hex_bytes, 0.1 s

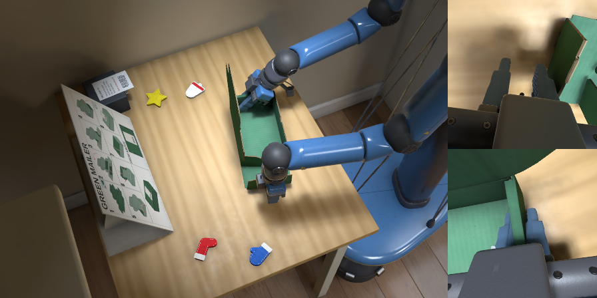R 18 1443 1015, -57 81 -8, -14 0 99, 14. L 95 1430 693, -1 100 4, -15 -4 99, 30. Base. Camera 1468, -3 86 51, 100 3 0

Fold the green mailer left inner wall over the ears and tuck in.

800800800800800800E0D804829853800800800AD1800800800
